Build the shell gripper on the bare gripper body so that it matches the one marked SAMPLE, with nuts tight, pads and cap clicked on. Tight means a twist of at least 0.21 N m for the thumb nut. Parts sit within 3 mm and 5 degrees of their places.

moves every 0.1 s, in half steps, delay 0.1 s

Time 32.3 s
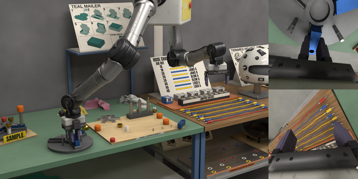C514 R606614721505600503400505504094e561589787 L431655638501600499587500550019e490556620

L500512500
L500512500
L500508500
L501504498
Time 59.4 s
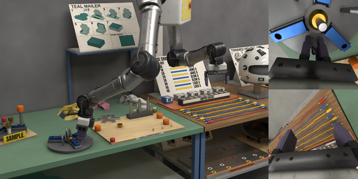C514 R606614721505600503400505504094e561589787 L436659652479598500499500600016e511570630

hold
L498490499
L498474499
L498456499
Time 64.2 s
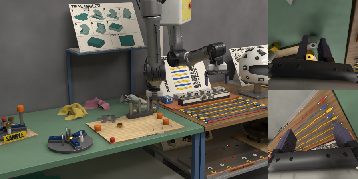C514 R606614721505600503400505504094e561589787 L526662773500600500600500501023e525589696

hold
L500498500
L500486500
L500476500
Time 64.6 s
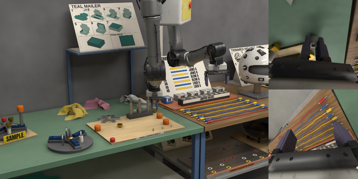C514 R606614721505600503400505504094e561589787 L526662773500600500600500501017e525589696

L502482501
L500494500
hold
hold
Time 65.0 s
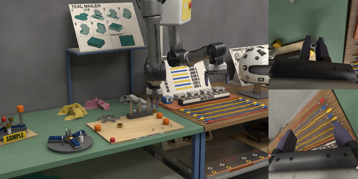C514 R606614721505600503400505504094e561589787 L526659773500600500600500501017e525589695

L500484500e491500495
L500464500
L497432498
L490410489
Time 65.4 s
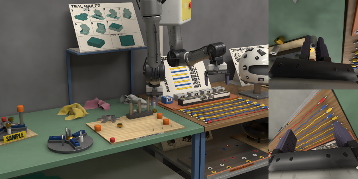C514 R606614721505600503400505504094e561589787 L526654773500600500600500501017e524589694

L469406467500498500500
L442416441500496500500
L423434420500494500500
L413452412498494499500
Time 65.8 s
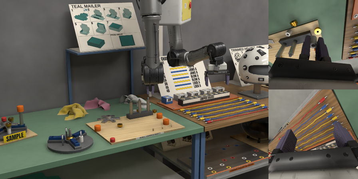C514 R606614721505600503400505504094e561589787 L518635764500600501600500503017e522590684

L411466408497494501500
L408474406499494502500
L406480405500494500500
L406486405500494500500
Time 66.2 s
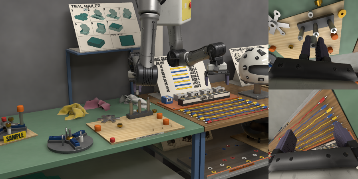C514 R606614721505600503400505504094e561589787 L499627745500600500600500507017e513587667

L407490407499494502500
L409494407499494502500
L408498406500494500500
L408500406500494500500
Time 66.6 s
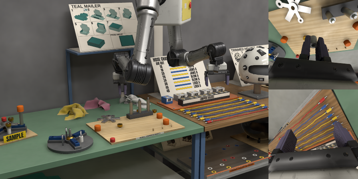C514 R606614721505600503400505504094e561589787 L479626725500600500599500512017e504580649

L406502405500492500500
L408504406500492500500
L408508406499494502500
L409510407499494502500
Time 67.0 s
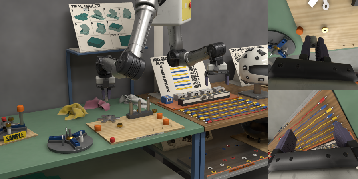C514 R606614721505600503400505504094e561589787 L459626705500600500599500517017e496570634

L409514407500494500500
L409516407500494500500
L408520406500494500500
L409524407499494502500
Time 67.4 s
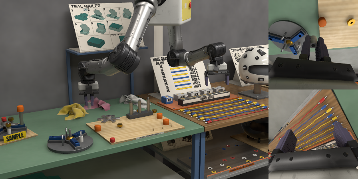C514 R606614721505600503400505504094e561589787 L440629686500600500598500521017e490561626

L413530409499494502500
L419536415500494500500
L434544431500494500500
L452548452
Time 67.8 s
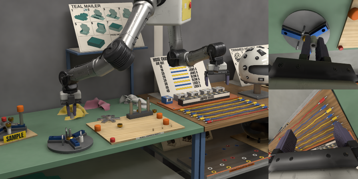C514 R606614721505600503400505504094e561589787 L422636667500600500597500525017e485558625

L477544476499498502500
L494532494
hold
L501506503
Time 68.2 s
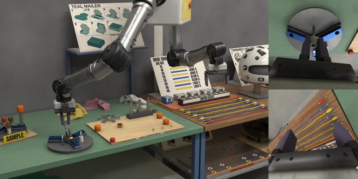C514 R606614721505600503400505504094e561589787 L417644662500600500596500527017e482560629

hold
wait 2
L502500501
L502502501
L503508499
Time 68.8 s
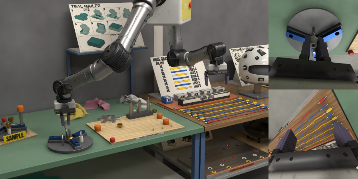C514 R606614721505600503400505504094e561589787 L417645663500600500596500527017e482561630

L502518501
L502530501
L500540500
L500546500
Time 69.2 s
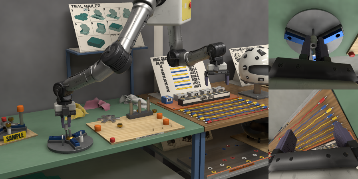C514 R606614721505600503400505504094e561589787 L417648663500600500596500527017e482562631

L503544499
L503534499
L503522499
L502512501
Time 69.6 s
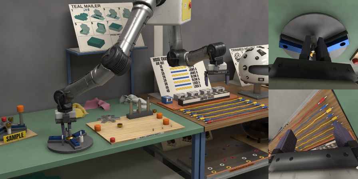C514 R606614721505600503400505504094e561589787 L417657663499600500596501527017e481566637

hold
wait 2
L503500499500500500515
L503500499500500500508
hold
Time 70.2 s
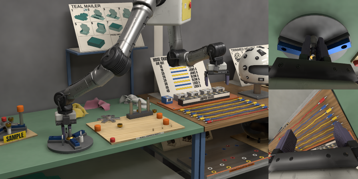C514 R606614721505600503400505504094e561589787 L417658663499600500596501527017e481567638

L500500500
L497490501
L497476501
L499460497
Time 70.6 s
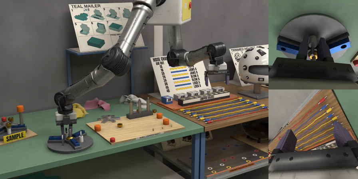C514 R606614721505600503400505504094e561589787 L418658663500600500596500527025e481566637

L501448498
L504444505507500497500
L512448515516500493500
L529450537522498490508
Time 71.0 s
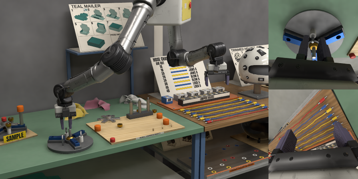C514 R606614721505600503400505504094e561589787 L418648663500600501596500527025e482562631

L553448563524496487500
L572450586521494485500
L581456597514494485500
L586464600508494486500
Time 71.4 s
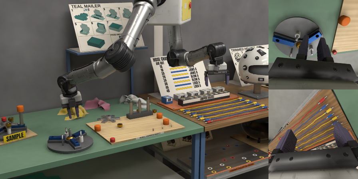C514 R606614721505600503400505504094e561589787 L428637675508598517595487528025e487559625

L588472601503496488500
L588478601500496488500
L586480600496494491500
L588484598492494490500e522546549
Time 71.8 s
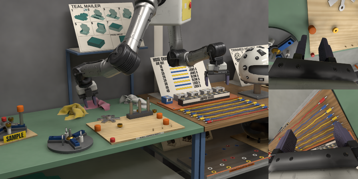C514 R606614721505600503400505504094e561589787 L446630695516597520593479531033e491563627

L588488598489496491500
L586492600486496492500
L584494596484496492500
L584498596481496493500
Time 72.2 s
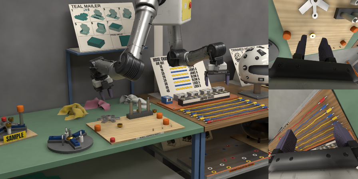C514 R606614721505600503400505504094e561588787 L465627716521597513590476537033e495573639

L587504596477496495500
L587510596473496498500
L583518593471496498500
L579532586464494501500
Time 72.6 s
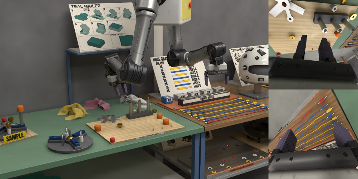C514 R606614721505600503400505504094e561588787 L483628736524597498588479543033e499584660

L572550574456494503500
L552568553459496505500
L525580527474498505500
L507576504486500503500
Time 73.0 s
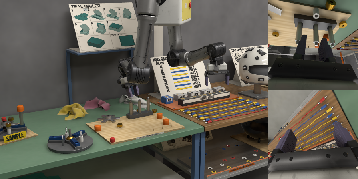C514 R606614722505600503400505504094e561588787 L498638752522593471586495550033e504588685

L500558496
L498534499
hold
hold
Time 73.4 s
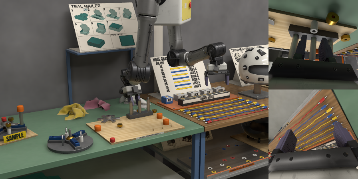C514 R606614721505600503400505504094e561588787 L499651753521591465586500551033e505588691

L500500500500500500500
hold
hold
hold
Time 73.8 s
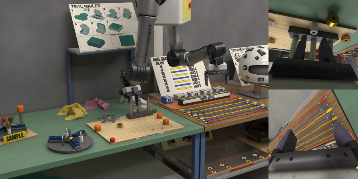C514 R606614721505600503400505504094e561588787 L499651753521591465586500551033e505588691

L498516499
L498532499
L498536499
L500530500
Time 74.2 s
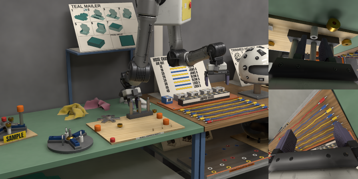C514 R606614721505600503400505504094e561588787 L498655752521591465586500551033e505588692

L500520500
hold
hold
L500498500500500500467
hold
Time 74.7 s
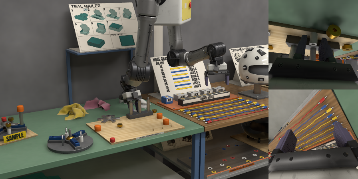C514 R606614721505600503400505504094e561588787 L498659753521591465586500551033e505588694

hold
hold
hold
hold
hold
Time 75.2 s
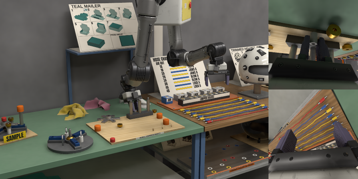C514 R606614721505600503400505504094e561588787 L498659753521591465586500551017e505588694

hold
L500498500
L500488500
L500476500
L501482498
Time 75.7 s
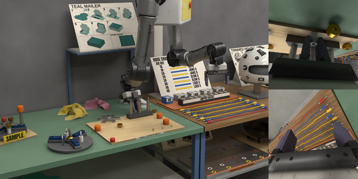C514 R606614721505600503400505504094e561588787 L498658753521591465586500551016e505588693

hold
L500500500
hold
hold
hold
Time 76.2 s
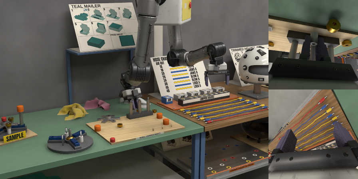C514 R606614721505600503400505504094e561588787 L499655752521591465586500551016e505588692

L500482500
L500460500502500501500
L495430497507500504500
L488406488514500508500
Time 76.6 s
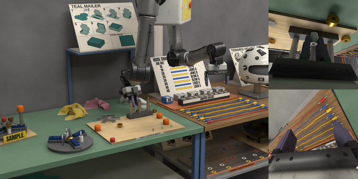C514 R606614721505600503400505504094e561588787 L498649752520592466586499551016e505588691

L469402462523498512500
L451412435527494514500
L434430413525494513500
L428446404523494509500
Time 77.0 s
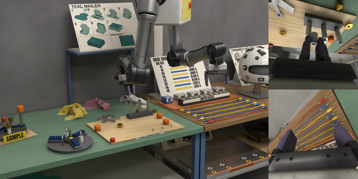C514 R606614721505600503400505504094e561588787 L491630743513598483585498553016e503588675

L425462397519494507500
L422470394515492507500
L423478392511492505500
L422482394508494502500
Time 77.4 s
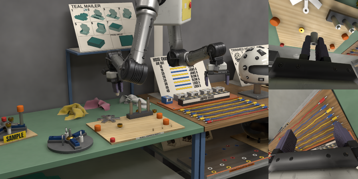C514 R606614721505600503400505504094e561588787 L475622722508600496582495556016e499580650

L422488391506494501500
L422492391504494500500
L424496390501492498500
L423498392499492497500
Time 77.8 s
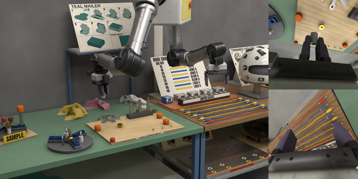C514 R606614721505600503400505504094e561588787 L458619699508600501580493560016e496567630

L423504389498494496500
L423508389496494495500
L423512389493492493500
L426516391490492494500
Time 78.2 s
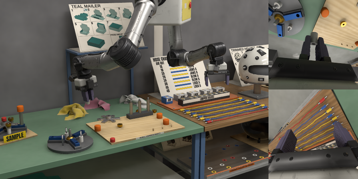C514 R606614721505600503400505504094e561588787 L442621675512599499576492564016e491555619

L427522390486494492500
L427530390483494490500
L431544394475494487500
L439558404470494484500
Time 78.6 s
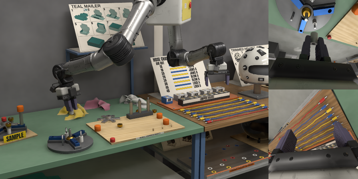C514 R606614721505600503400505504094e561588787 L426626652519598490572493569016e485551619

L460568435472496485500
L479570466474498489500
L496558488
L500538500494502499500
